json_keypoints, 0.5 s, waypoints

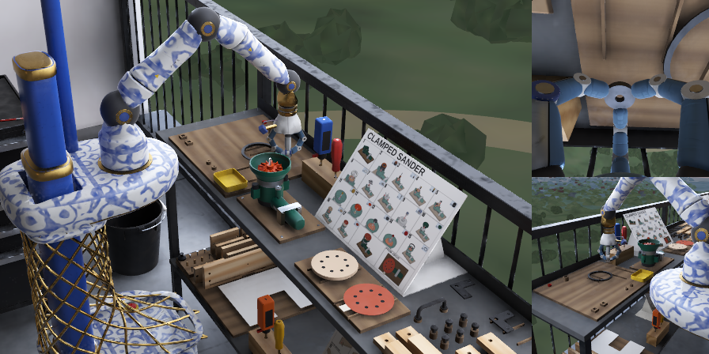R 560 -89 59, 0 0 -100, 45 89 0, 28, tips 0 -23 132, 19 11 132, -19 11 132. Base. Camera -596 -2048 1298, 42 76 -50, 88 -48 0
{"arm": {"points": [560.3, -89.1, 178.6, 549.3, -110.1, 58.5, 571.3, -67.0, 58.7], "thumb": [0.0, -22.8, 132.2], "index": [19.0, 11.2, 132.1], "middle": [-18.9, 10.9, 132.3]}, "base": [0.0, 0.0, 0.000]}

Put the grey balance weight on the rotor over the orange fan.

{"arm": {"points": [506.8, -103.1, 226.0, 499.0, -118.3, 106.1, 514.1, -88.6, 105.9], "thumb": [0.0, -20.3, 131.2], "index": [15.0, 8.2, 130.1], "middle": [-14.9, 7.9, 130.3]}, "base": [-0.1, 0.2, 0.000]}
